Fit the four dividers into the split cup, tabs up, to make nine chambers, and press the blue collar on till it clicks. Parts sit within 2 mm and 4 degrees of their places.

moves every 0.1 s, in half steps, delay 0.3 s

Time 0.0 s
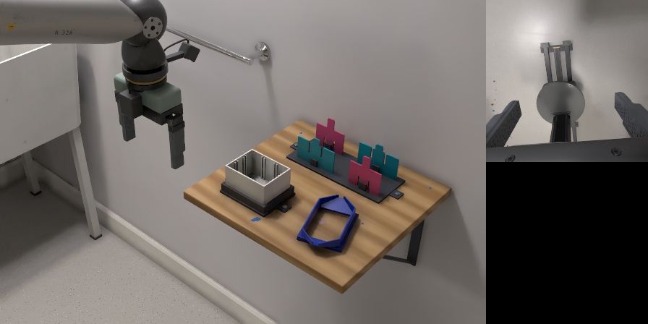C535 R458663486500600500573500432110e385590434

hold
B503500500
B511500500
B523500500
B534500500
B543500500
B550500500
B556500500
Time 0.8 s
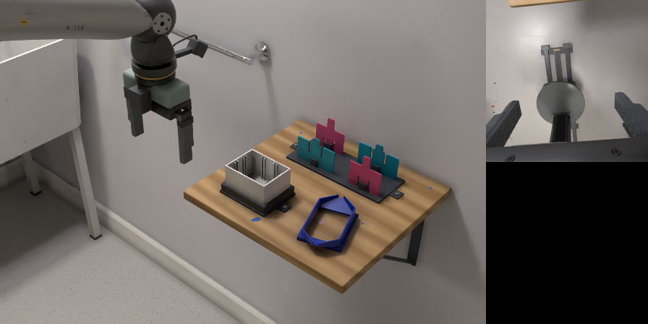C535 R462663491500600500573500432110e388590438

B561500500
B564500500
B564500500
B562500499
B558500499
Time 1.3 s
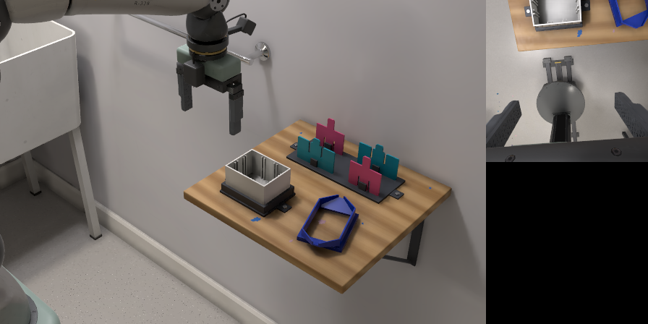C535 R483663513500600500573500432110e408590459

B553500500
B546500500
B535500500
hold
hold
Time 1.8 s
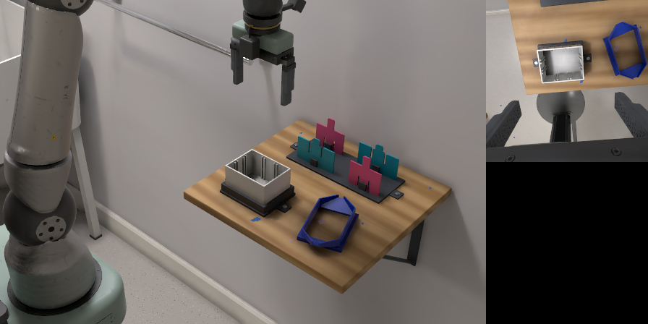C535 R506663537500600500573500432110e431590484

hold
hold
hold
hold
hold
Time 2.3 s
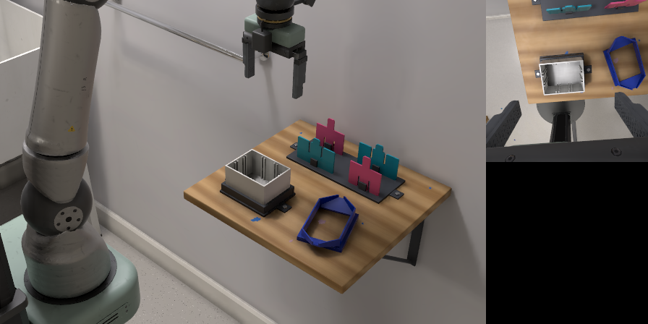C535 R510663541500600500573500432110e437590490

R511506503500492500460
R523514506500484500460
R536522510500474500460
R545526512500468500460
R551528512500464500460
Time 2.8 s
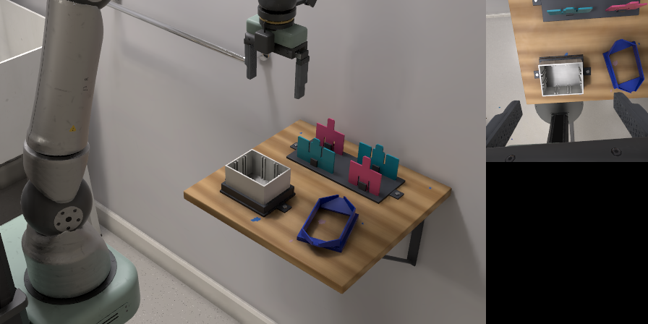C535 R512664542500600500576500435092e438590491

R551530512500462500480
R550532513500462500500
R552532514500464500500
R552532514502464499500
R550530514502462499500
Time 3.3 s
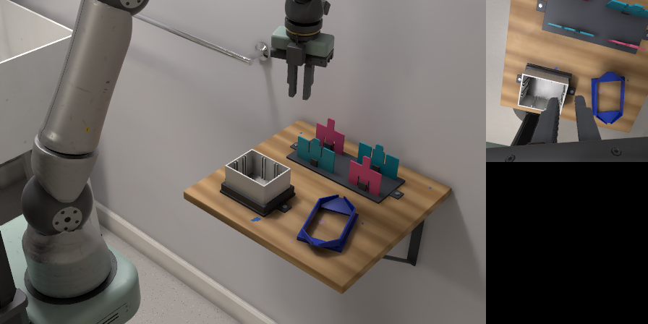C535 R525671545500600500593500463018e449595496

R550530513499462498500
R550532514499462498500
R551532512500464500500
R551532512500464500500
R550534514502462499500
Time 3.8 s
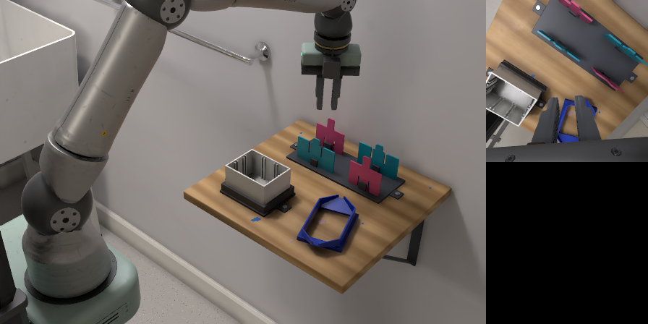C535 R539680549500600500600500499018e463602501

R550534513502462499500
R550534513500464500500
R548534513499464498500
R548536513499462498500
R547536511500462500500
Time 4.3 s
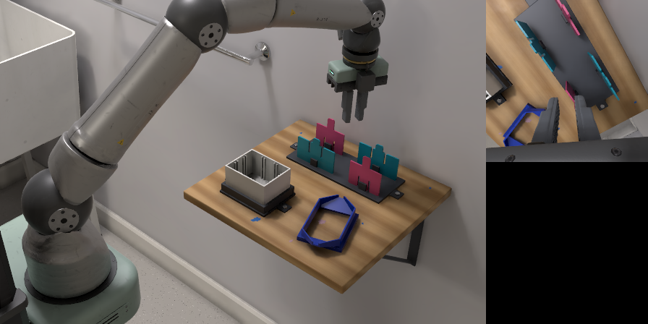C535 R553689552499600500594500535018e477614505

R543538510500466500500
R538536510502468499500
R526530509502474499500
R516524504500482500500
hold
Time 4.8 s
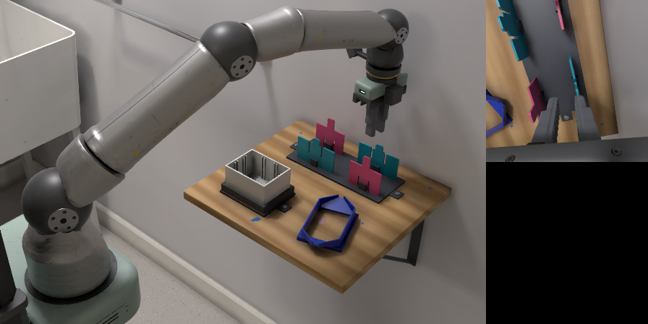C535 R566700556500600500576501565018e489628508

R502502501
hold
hold
R500516500
R500530500
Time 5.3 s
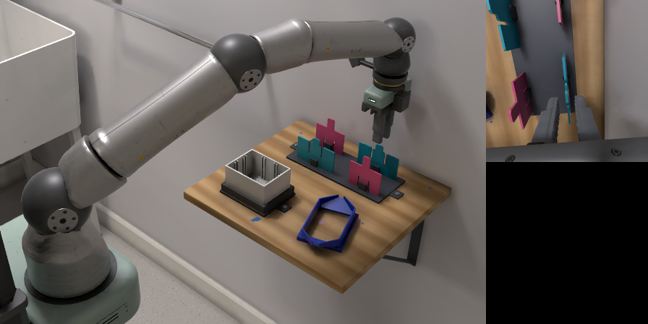C535 R569703557500600500568500573018e493635510

R500534500
R500528500
R500518500
hold
hold
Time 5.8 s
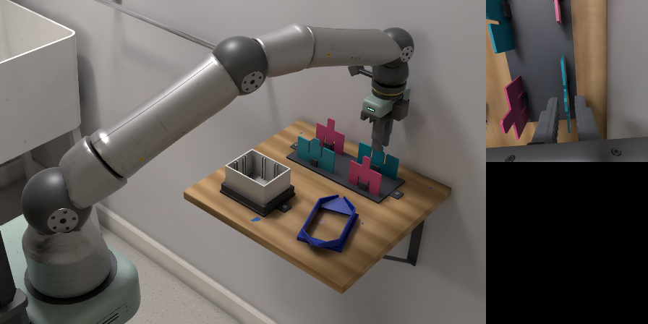C535 R569709557500600500568500573018e493636510

R500498500499500498482
hold
hold
hold
hold
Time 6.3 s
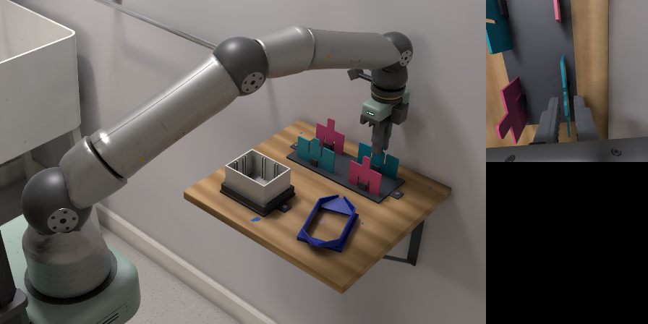C535 R569711557500600500568500573003e494636510

hold
R500474500
R496446499
R482424497
R464416492
R439424485
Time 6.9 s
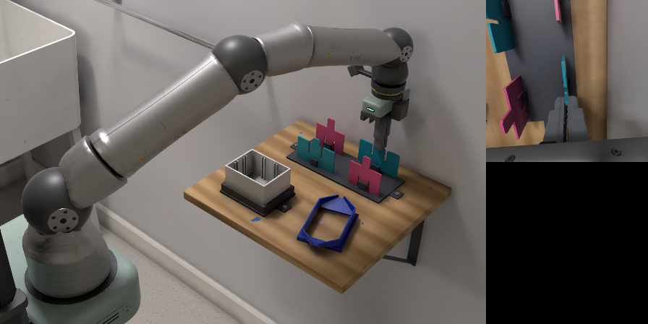C535 R569707557500600500568500573002e493635510

R419442480
R405460476
R401474475
R399484476
R397492474
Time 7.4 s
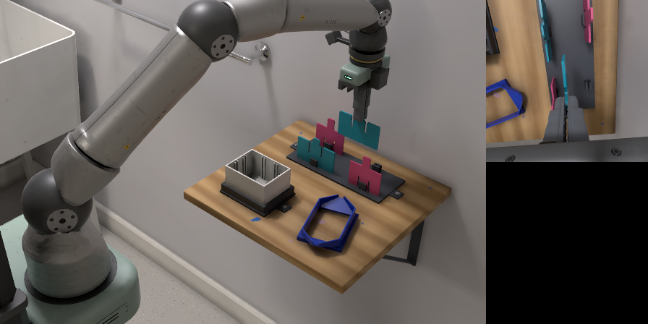C535 R553688553501600500568499573002e481617504

R395500475
R397508474
R401514475
R408520477
R430526483
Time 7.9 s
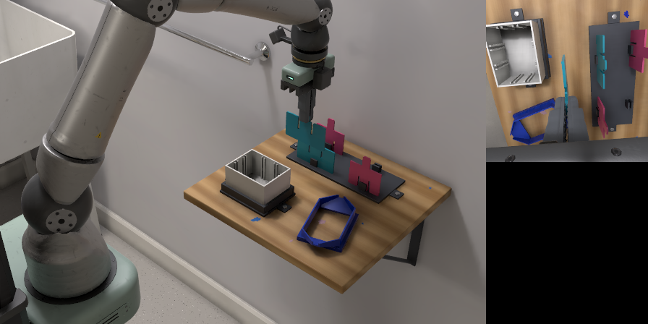C535 R524685546501600500568499573002e459598495

R457526490
R482516495
hold
R500500500
hold
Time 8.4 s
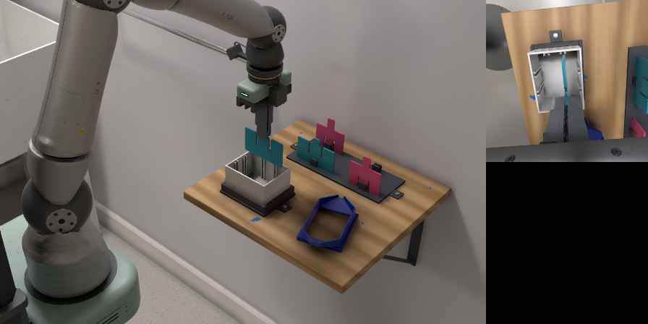C535 R505692541500600500568500573002e444592490

R500502500
R501512502
R501522502
R500524500
R499522498
R500528500
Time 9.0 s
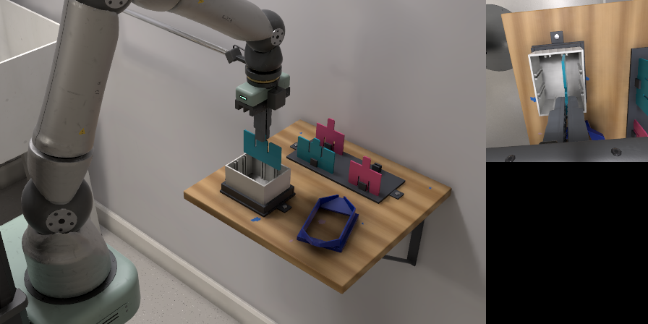C535 R505694541500600500568500573002e444592490

R500538500
R500546500
R500548500
R500538500
R500526500
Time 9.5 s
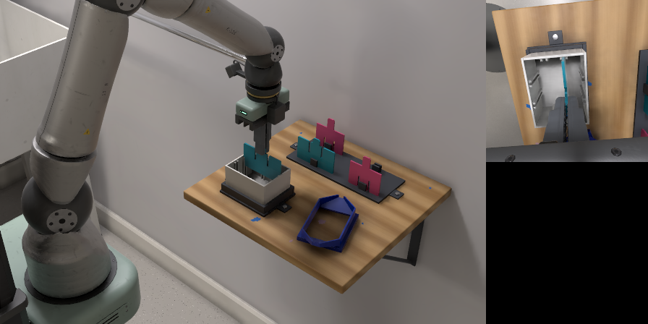C535 R505702541500600500568500573002e448593492

R502512499
R500504500
hold
hold
R500502500500498500516
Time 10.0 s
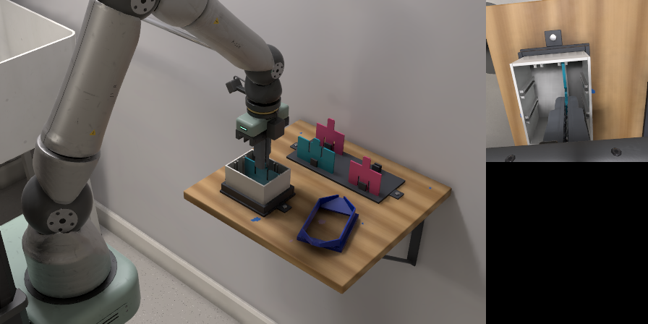C535 R505710541500600500568500573002e452595494

hold
hold
hold
R502496499
R502474501
R508454506
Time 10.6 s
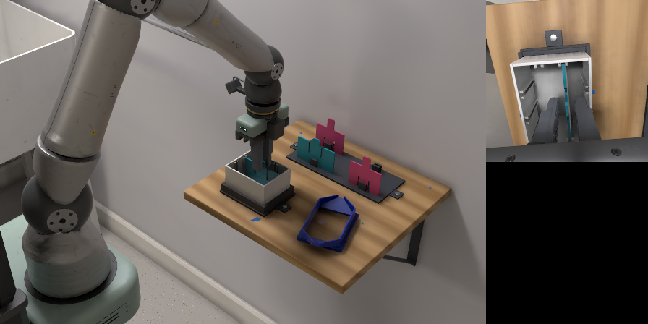C535 R505710541500600500568500574018e453595494

R535452525
R564462546
R580478558
R582490559
R582502559
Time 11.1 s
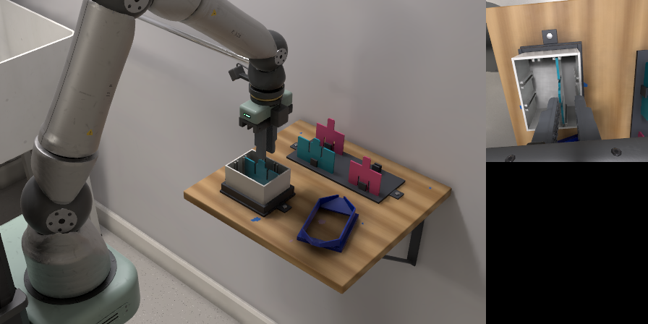C535 R509702544501600500568500574018e452595493

R577512555
R556522542
R535526525
R515516510
R503506503
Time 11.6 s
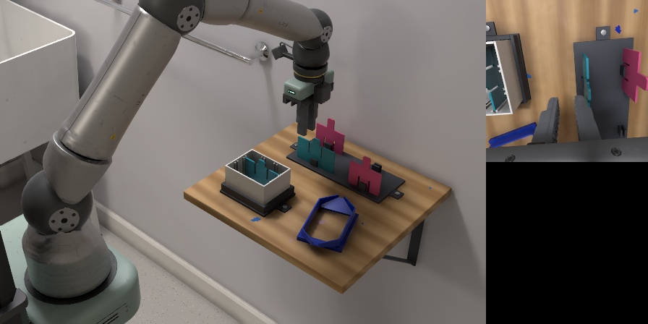C535 R531700560500600499568501574018e469607504

hold
hold
R500516500
R500530500
R500534500
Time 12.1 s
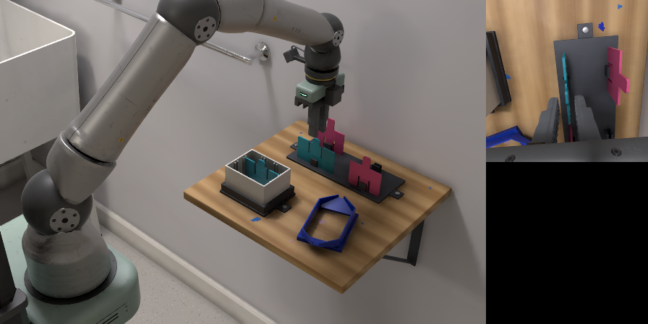C535 R536704563500600500568500574018e474612507

R498528499
R500516500
hold
R500500500
R500500500500500500482
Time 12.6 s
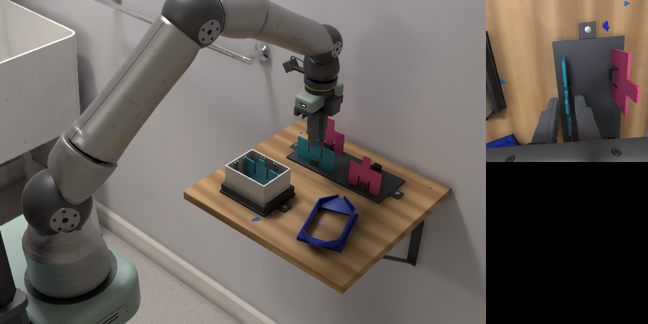C535 R536710563500600500568500574018e475613508

R500500500
hold
hold
hold
hold
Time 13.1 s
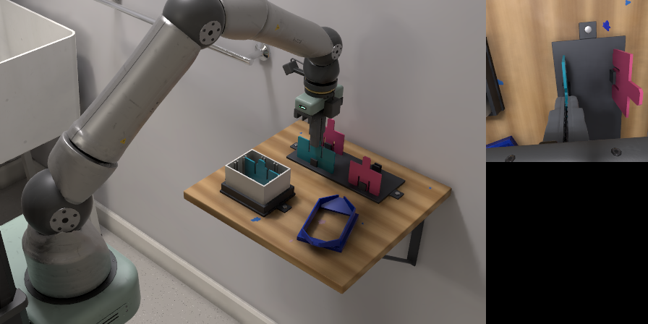C535 R536711563500600500568500574002e475614508

R500476500
R495452497
R476440482
R454440464
R438446452
R430458446
R424468441
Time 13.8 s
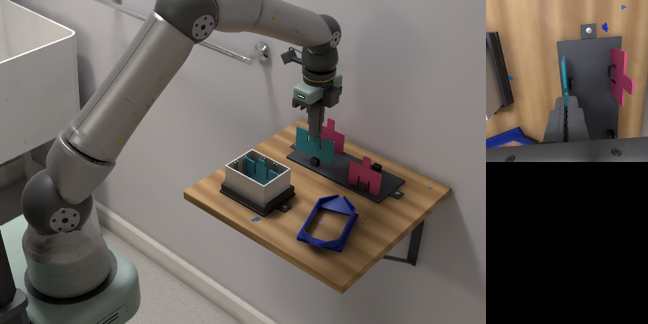C535 R533703561500600500568500574002e471609505

R422474440
R425480443
R430488446
R446502458
R465514473
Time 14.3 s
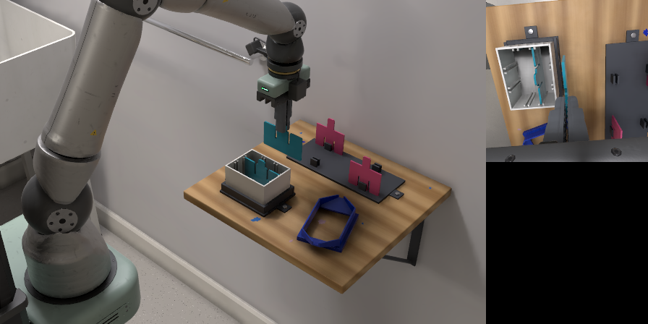C535 R514691546501600500568499574002e451595493

R484512488
hold
hold
hold
R500512500500502500500
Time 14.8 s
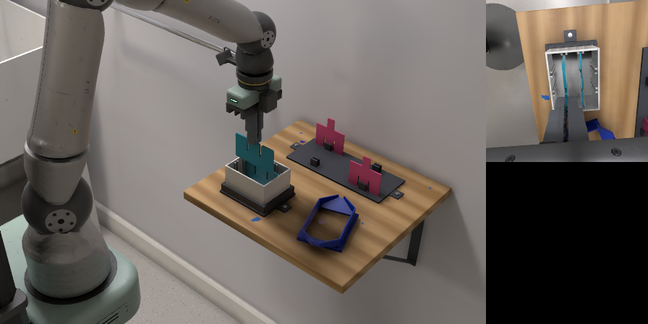C535 R501692536500600500568500574002e438590487

R500522500
R500524500
R500524500
R500530500
R500538500
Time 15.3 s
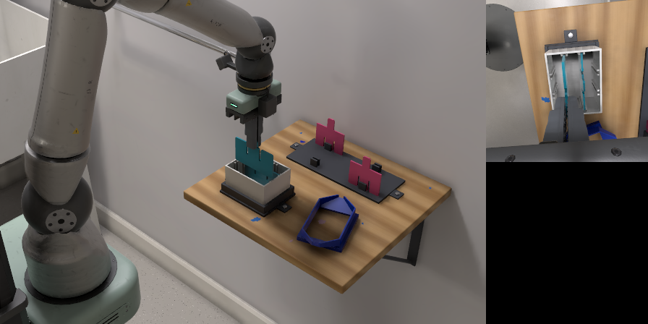C535 R501695537500600500568500573002e439590488

R500546500
R500548500
R500538500
R500526500
R500512500
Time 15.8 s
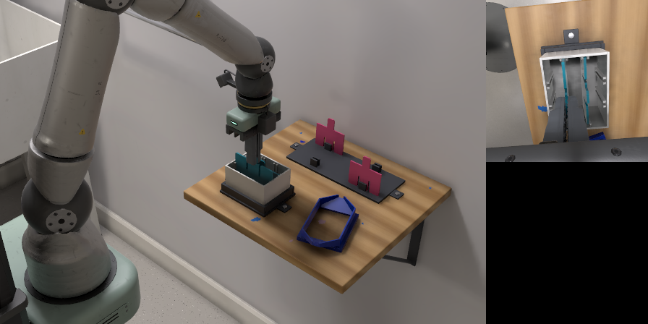C535 R501705537500600500568500573002e445592490

hold
hold
R500500500500500500516
hold
hold
hold
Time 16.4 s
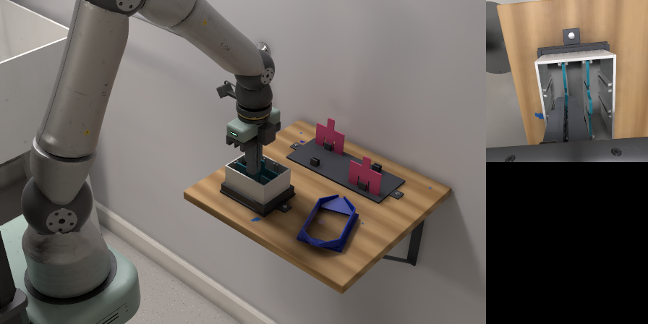C535 R501710537500600500568500573002e448593491

R500496500
R500478500
R508458500
R540454503
R577462507
